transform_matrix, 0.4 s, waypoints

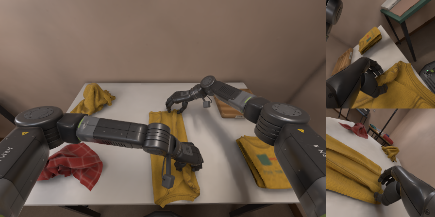R 610 -59 811, 2 26 -97, 8 96 26, 32, tips 15 23 124, 21 71 125, 4 70 125, -13 71 121, -27 73 109. L 308 -89 825, 0 0 -100, -10 100 0, 36, tips 15 -21 124, 21 -72 125, 4 -72 125, -13 -72 122, -27 -75 109. Base. Head 0 42. Camera 112 -1 1348, 69 0 -72, 0 -100 0
right matrix: -0.997 0.076 0.018 0.610 0.078 0.963 0.258 -0.059 0.003 0.259 -0.966 0.811; gripper: 0.032; thumb: 0.015 0.023 0.124; index: 0.021 0.071 0.125; middle: 0.004 0.070 0.125; ring: -0.013 0.071 0.121; little: -0.027 0.073 0.109
left matrix: -0.995 -0.099 0.001 0.308 -0.099 0.995 0.001 -0.089 -0.001 0.001 -1.000 0.825; gripper: 0.036; thumb: 0.015 -0.021 0.124; index: 0.021 -0.072 0.125; middle: 0.004 -0.072 0.125; ring: -0.013 -0.072 0.122; little: -0.027 -0.075 0.109
base: 0.000 0.000 0.000
head: 0.000 0.732

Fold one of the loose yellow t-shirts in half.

right matrix: -0.994 0.107 0.036 0.608 0.113 0.943 0.313 -0.068 0.000 0.315 -0.949 0.819; middle: 0.004 0.071 0.125; ring: -0.013 0.070 0.122; little: -0.028 0.073 0.109
left ring: -0.012 -0.072 0.122
head: -0.003 0.731
